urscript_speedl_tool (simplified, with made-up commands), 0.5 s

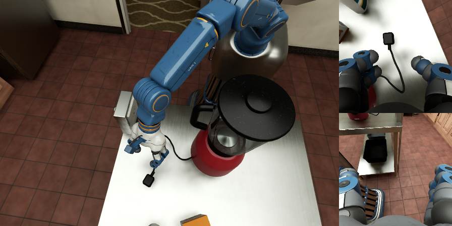R 46 532 990, -23 45 -86, -96 4 28, 115, tips 0 -72 116, 15 70 117, -15 70 117. L -61 571 153, -12 91 -39, -86 11 50, 49, tips 0 36 116, 15 -35 118, -15 -35 118. Camera 725, 2 89 46, 100 -2 0

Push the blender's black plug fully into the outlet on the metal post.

right: speedl(in_tool([0.000, 0.000, 0.000, 0.00, 0.00, 0.00]), a=5)
right: rq_move(0)
right: set_thumb([0.000, 0.000, 0.000])
right: set_index([0.000, 0.000, 0.000])
right: set_middle([0.000, 0.000, 0.000])
left: speedl(in_tool([0.045, -0.035, 0.069, 0.08, 0.00, -0.05]), a=5)
left: rq_move(144)
left: set_thumb([0.000, 0.000, 0.000])
left: set_index([0.000, 0.000, 0.000])
left: set_middle([0.000, 0.000, 0.000])
